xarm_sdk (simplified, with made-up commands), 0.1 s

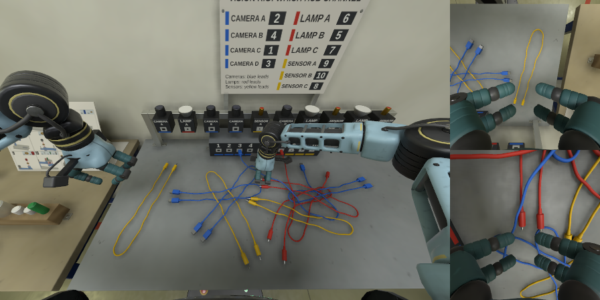R 484 -146 45, 0 -1 -100, -99 15 0, 25, tips 19 -21 110, 19 20 109, -19 21 109, -19 -21 109. L 346 287 236, -1 0 -100, 0 100 0, 25, tips 19 21 109, 19 -21 109, -19 -21 109, -19 21 109. Base. Head 0 47. Camera 134 1 571, 68 0 -73, 0 -100 0
right.set_servo_cartesian([484.1, -146.3, 44.8, -179.8, -0.4, -98.6])
right.set_gripper_position(189)
right.move_thumb(18.6, -20.7, 109.6)
right.move_index(18.6, 20.3, 108.8)
right.move_middle(-18.6, 20.9, 109.1)
right.move_ring(-18.6, -20.9, 108.9)
left.set_servo_cartesian([345.9, 287.2, 236.4, -180.0, -0.4, 179.9])
left.set_gripper_position(192)
left.move_thumb(18.6, 20.9, 108.6)
left.move_index(18.6, -20.6, 108.8)
left.move_middle(-18.6, -20.6, 108.8)
left.move_ring(-18.6, 20.5, 109.2)
base.move(0.0, 0.0, 0.0)
head.move(0.0, 46.7)

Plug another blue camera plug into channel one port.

right.set_servo_cartesian([482.3, -105.5, 44.3, -179.9, -0.3, -97.9])
right.set_gripper_position(188)
right.move_thumb(18.6, -20.8, 109.0)
right.move_index(18.6, 20.4, 108.9)
right.move_middle(-18.6, 20.6, 108.9)
right.move_ring(-18.6, -21.0, 109.3)
left.set_servo_cartesian([345.7, 287.5, 236.2, -179.9, -0.4, 179.9])
left.set_gripper_position(195)
left.move_thumb(18.6, 21.0, 108.7)
left.move_index(18.6, -20.6, 108.6)
left.move_middle(-18.6, -20.6, 108.6)
left.move_ring(-18.6, 20.5, 108.6)
